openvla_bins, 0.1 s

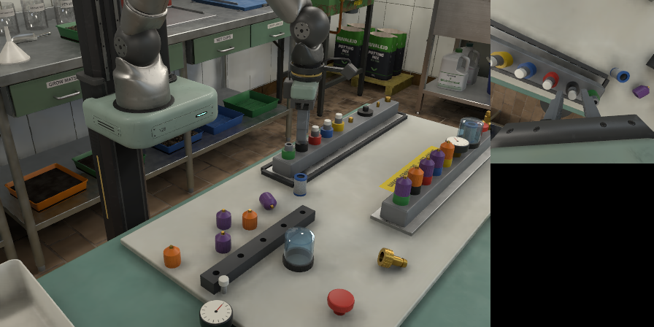R 125 -70 1049, -1 88 48, -22 47 -86, 32. Camera 542, 0 -88 -48

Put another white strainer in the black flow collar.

128 128 128 128 128 128 74
